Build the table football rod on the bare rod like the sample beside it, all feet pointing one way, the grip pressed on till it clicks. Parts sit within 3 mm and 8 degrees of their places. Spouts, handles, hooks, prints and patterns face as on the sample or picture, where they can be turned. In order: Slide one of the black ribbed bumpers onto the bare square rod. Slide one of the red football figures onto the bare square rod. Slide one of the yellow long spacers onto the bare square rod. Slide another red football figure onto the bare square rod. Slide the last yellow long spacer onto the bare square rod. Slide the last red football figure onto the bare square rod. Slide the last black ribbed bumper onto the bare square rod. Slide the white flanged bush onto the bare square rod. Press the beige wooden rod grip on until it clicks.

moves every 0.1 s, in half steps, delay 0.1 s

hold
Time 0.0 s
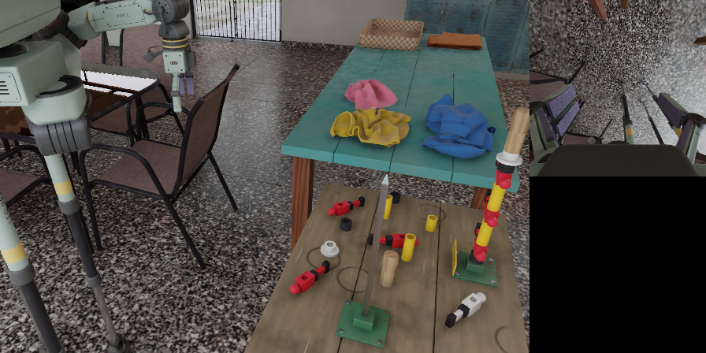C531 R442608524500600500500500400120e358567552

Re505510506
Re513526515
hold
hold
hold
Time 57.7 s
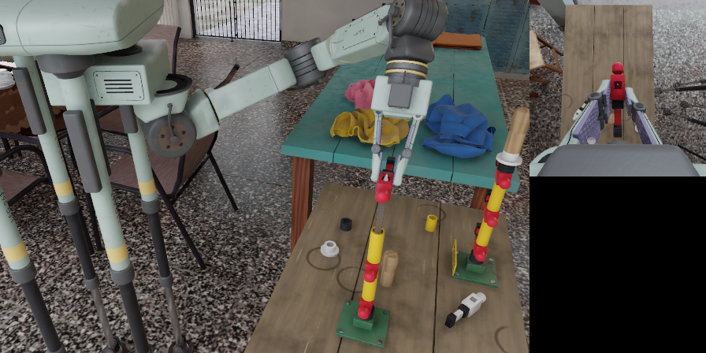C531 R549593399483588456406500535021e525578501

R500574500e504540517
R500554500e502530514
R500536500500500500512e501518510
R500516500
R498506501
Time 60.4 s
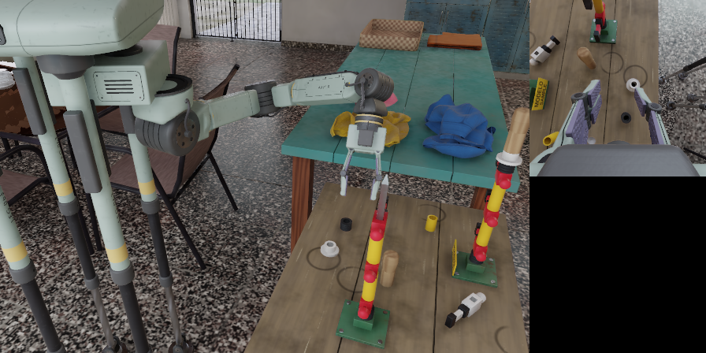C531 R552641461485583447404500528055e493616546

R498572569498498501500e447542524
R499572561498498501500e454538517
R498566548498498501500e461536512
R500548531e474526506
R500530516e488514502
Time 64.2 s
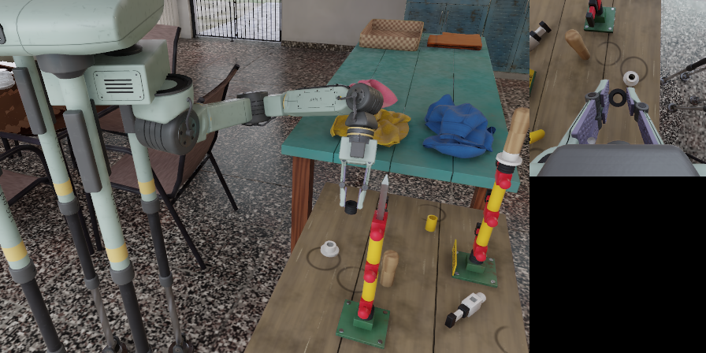C531 R550642458486582445403501526027e493617546

R496418433e546450474
R497418434e547450469
R497416437
R497418437
R497416434e542438457
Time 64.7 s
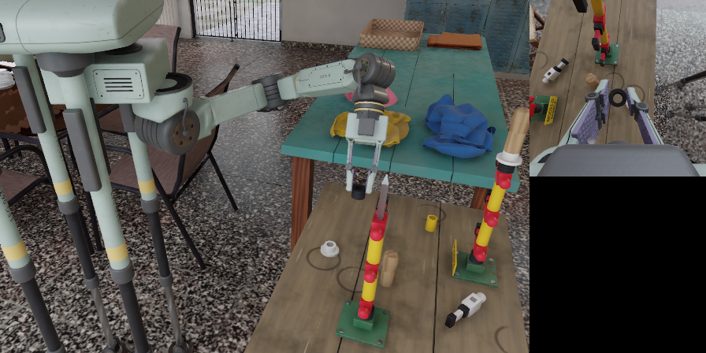C531 R549619440485582445403500526027e506603537

R497416434e538432455
R499416436e536440452
R499414436e533440449
R499418436e529440444
R499422436e525442443
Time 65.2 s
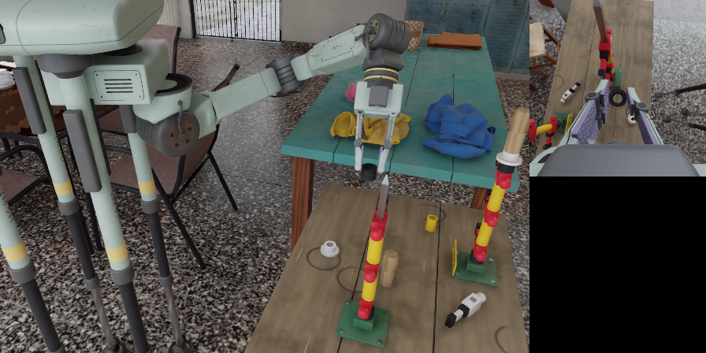C531 R548596423485582445404500526027e515585523

R498422432e526444434
R497430424e523448431
R497440422e519452429
R498460426500498500500e516464435
R496476433e514476444
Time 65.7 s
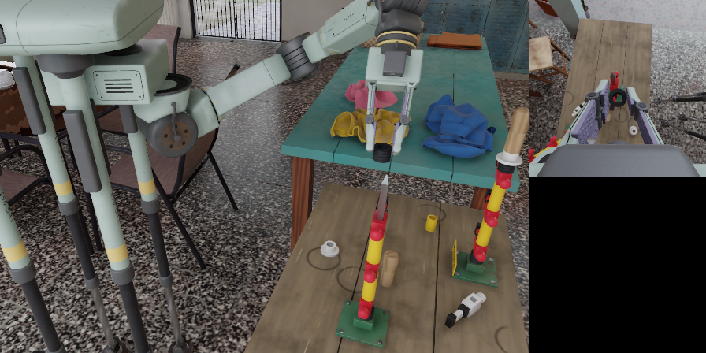C531 R548577403485582445404500526027e521571504

R497494456e507490471
R499508477
hold
R502504499
hold
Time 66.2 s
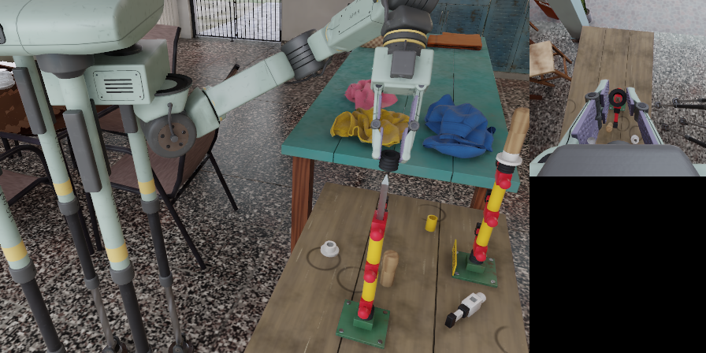C531 R547576394486582445403500526027e523570500

hold
R498512501
R498524501
R501534502
R501538502
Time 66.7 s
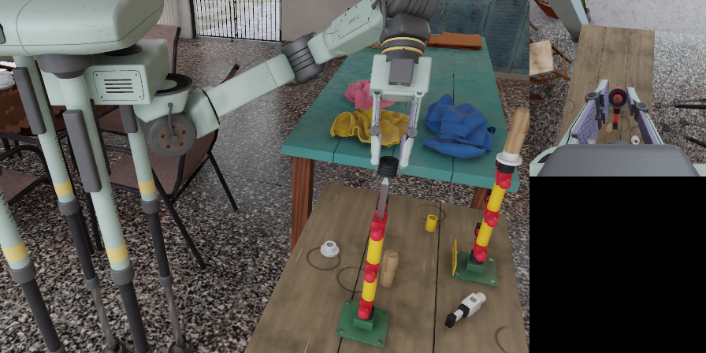C531 R547581394486582445403500526027e523573501

R500544500e502520514
R500548500e500520516
R500558500e503530516
R500566500e504536517
R500556500e503528513
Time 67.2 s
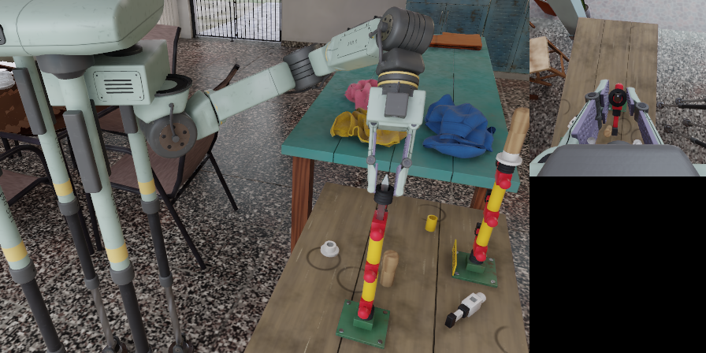C531 R547596394486582445403500526027e524580505

R500538500500500500514e501518510
R500520500
R500506500
hold
hold
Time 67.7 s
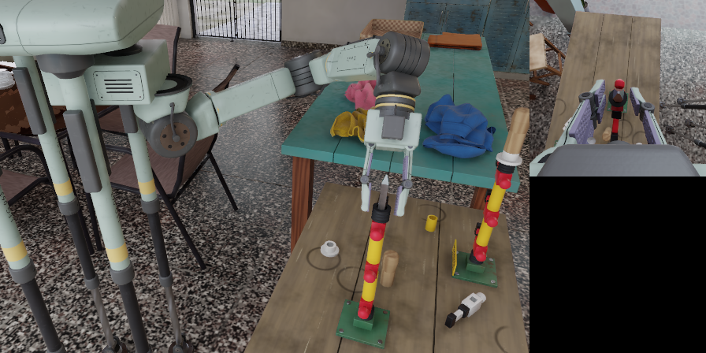C531 R547601394486582445403500526041e524583506

hold
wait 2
R503498513500500500513
R507496530
R513492557
R518492578e477508550
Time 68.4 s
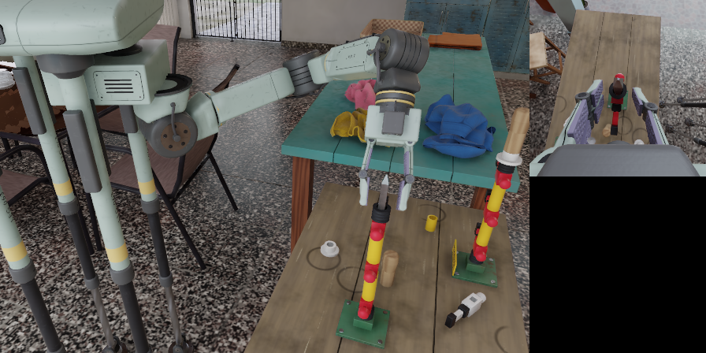C531 R549600401486582445403500525054e523584511

R518500594e469514562
R513512603e464522566
R505532600503502500500e463532565
R496552592504502499500e459542566
R487572581504500499500e456548563
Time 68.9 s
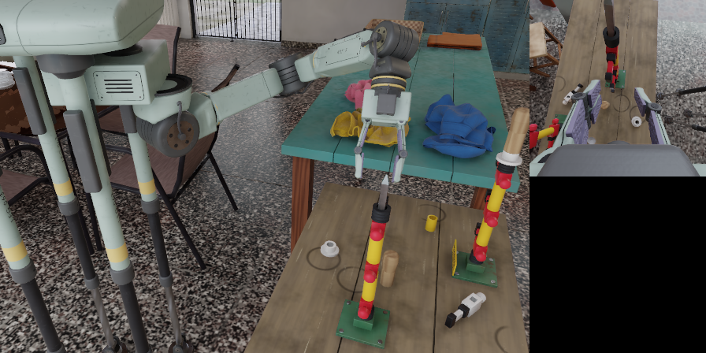C531 R551606427486583446403501526054e513592529

R480582569506500501500e455548556
R477584563506500501500e454548551
R476588565506500501500e451550551
R474586563504502499500e446550545
R476586562504502499500e445552540
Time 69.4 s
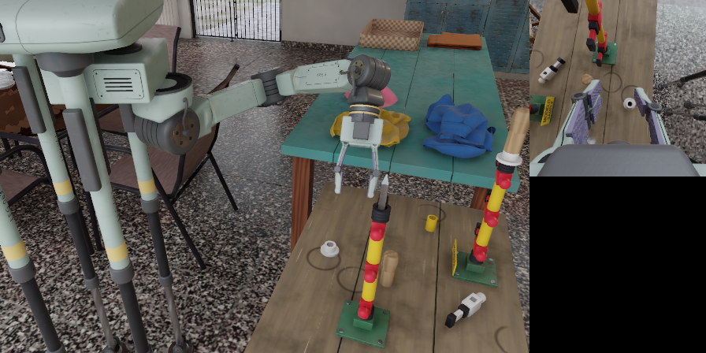C531 R545630446486585449403500526054e499606543

R478586555504500499500e446546535
R477592545506500501500
R481592524504500499500
R483586504e475542505
R488562492503500500500
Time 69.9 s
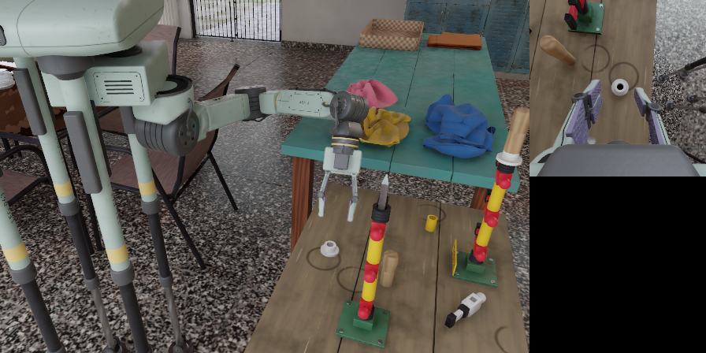C531 R539654454487586451403501526054e487620549

R494536490
R498516491
hold
hold
hold
R497506497
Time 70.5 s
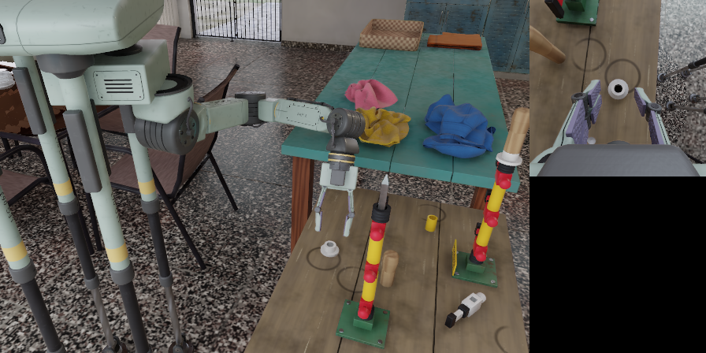C531 R538659453487587452403500526054e487622549

R496514493500500500488
R497522487
R496528485
R497526487
R497518490500500500460
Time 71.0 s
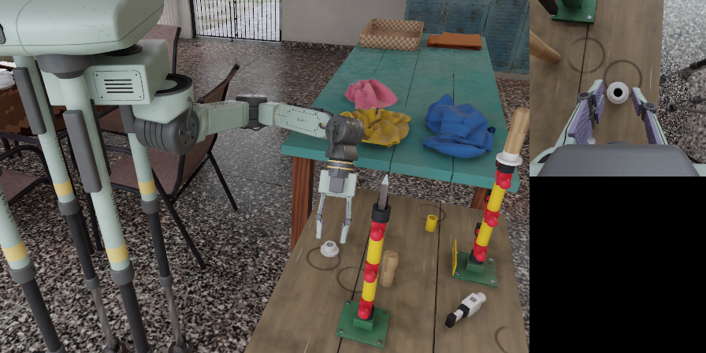C531 R537664450487587452403500526042e487625548

R498512494500500500460
R500506497502500499461
hold
hold
hold
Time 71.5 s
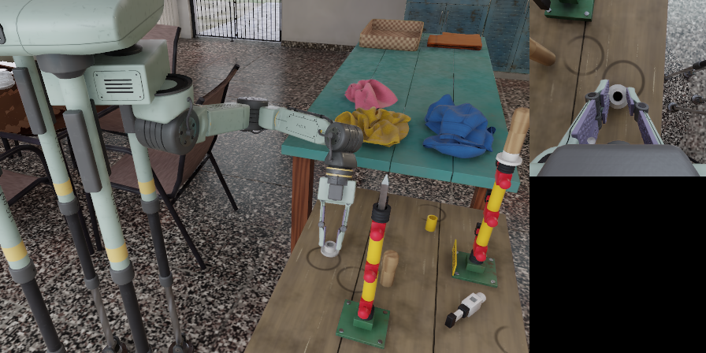C531 R537667449487587452403500526027e488626547

hold
R500488500
R499472498e506484501
R501448494e513466503
R502426490e520458499
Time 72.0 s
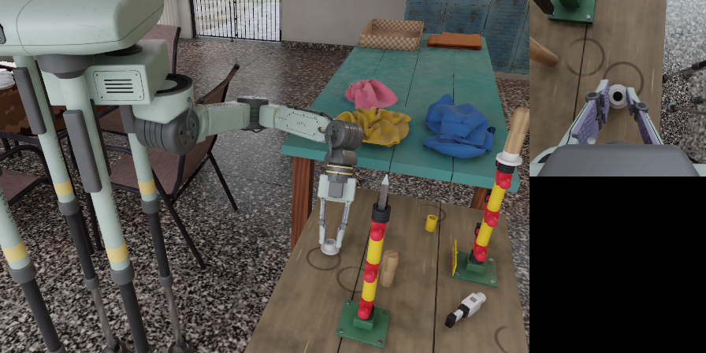C531 R537662449487587452403500526026e489622547

R507414484e531458490
R512408474e538454484
R514406467498500501500e543446477
R513408463e542446475
R515406459
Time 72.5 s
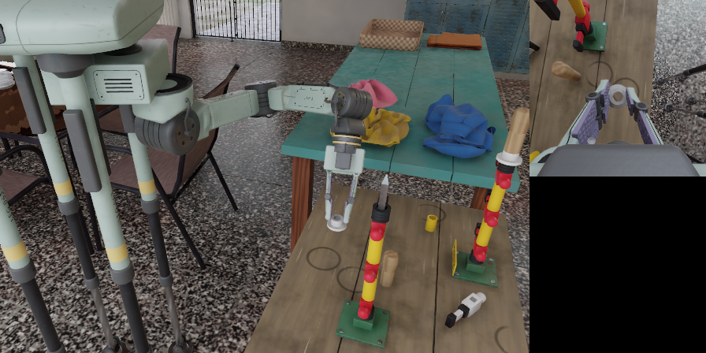C531 R540638442487587452403500526026e500608543

R515404456
R514402454e540434461
R513404456e533430462
R511404454e532438457
R510406455e531440450
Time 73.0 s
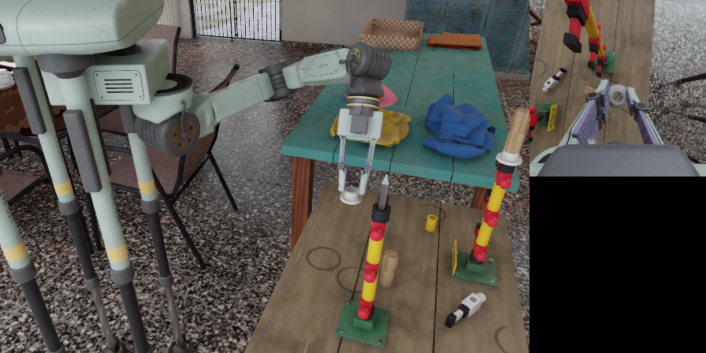C531 R543612431487587452403500526026e511591531

R508404454e527438449
R507406452e523438447
R506410445e523438440
R506416438e520440434
R506430430e521448428
